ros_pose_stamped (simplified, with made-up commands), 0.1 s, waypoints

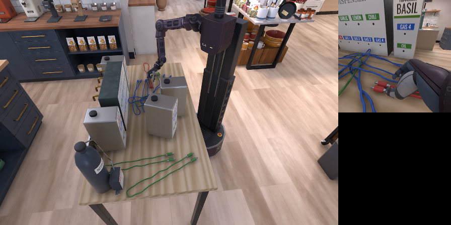R 386 -338 908, 43 50 -76, 78 -62 3, 15, tips 13 20 105, 13 59 105, 5 36 63, -8 34 55, -18 33 50. Base. Camera 1145 716 1830, -47 -52 -71, -74 68 0
pose: {position: {x: 0.3855, y: -0.3384, z: 0.9076}, orientation: {x: -0.842, y: -0.411, z: -0.321, w: 0.140}}
gripper: {position: 0.0148}
thumb: {thumb_x: 0.0129, thumb_y: 0.0201, thumb_z: 0.1048}
index: {index_x: 0.0128, index_y: 0.0588, index_z: 0.1055}
middle: {middle_x: 0.0050, middle_y: 0.0363, middle_z: 0.0627}
ring: {ring_x: -0.0084, ring_y: 0.0341, ring_z: 0.0554}
little: {little_x: -0.0180, little_y: 0.0329, little_z: 0.0498}
base: {forward: 0.0000, left: 0.0000, turn_left: 0.000}

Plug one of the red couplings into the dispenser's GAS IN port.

pose: {position: {x: 0.3909, y: -0.3351, z: 0.9052}, orientation: {x: -0.842, y: -0.411, z: -0.321, w: 0.140}}
gripper: {position: 0.0103}
thumb: {thumb_x: 0.0129, thumb_y: 0.0241, thumb_z: 0.1038}
index: {index_x: 0.0128, index_y: 0.0548, index_z: 0.1045}
middle: {middle_x: 0.0057, middle_y: 0.0365, middle_z: 0.0622}
ring: {ring_x: -0.0084, ring_y: 0.0341, ring_z: 0.0552}
little: {little_x: -0.0175, little_y: 0.0327, little_z: 0.0492}
